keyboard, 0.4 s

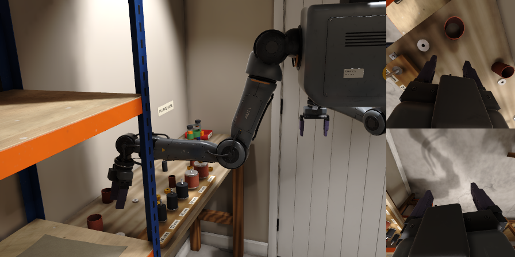R 533 487 1556, 0 100 0, 99 0 -13, 94. L -289 579 1132, -24 96 -13, -46 0 89, 66. Base. Camera 668, -1 27 96, 100 4 0

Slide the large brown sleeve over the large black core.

L> a64 f7 s36 i1 q11 l2 z3
